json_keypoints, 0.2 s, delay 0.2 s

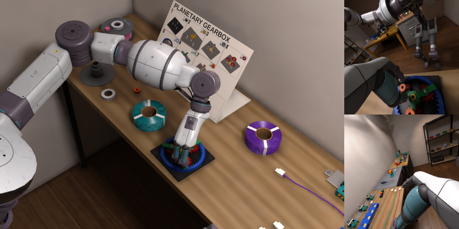R 647 -412 274, 77 14 -62, 16 -99 -2, 119, tips 21 -14 152, 30 130 154, 6 130 155. L 698 141 58, 1 1 -100, 69 72 2, 31, tips 22 -33 153, 34 -85 154, 9 -83 154. Base. Camera 318 -625 1143, 27 63 -72, 92 -39 0
{"right": {"points": [554.8, -429.1, 348.3, 635.8, -343.8, 275.0, 658.7, -480.8, 272.5], "thumb": [21.4, -13.6, 151.9], "index": [29.9, 129.6, 153.6], "middle": [5.8, 130.2, 154.5]}, "left": {"points": [696.1, 139.7, 178.1, 715.2, 159.7, 58.6, 680.2, 123.2, 57.6], "thumb": [21.6, -33.0, 152.6], "index": [33.8, -85.1, 154.3], "middle": [8.8, -82.8, 153.9]}, "base": [0.0, 0.0, 0.000]}

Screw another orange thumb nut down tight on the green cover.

{"right": {"points": [554.0, -429.1, 348.3, 635.2, -343.9, 275.0, 657.9, -481.0, 272.5], "thumb": [21.2, -13.5, 151.9], "middle": [5.7, 130.2, 154.5]}, "left": {"points": [694.3, 141.1, 178.9, 693.3, 166.8, 59.0, 696.8, 116.1, 58.9], "thumb": [21.6, -32.0, 153.5], "index": [33.9, -84.5, 154.9], "middle": [8.8, -83.2, 153.9]}, "base": [-0.1, 0.0, 0.000]}
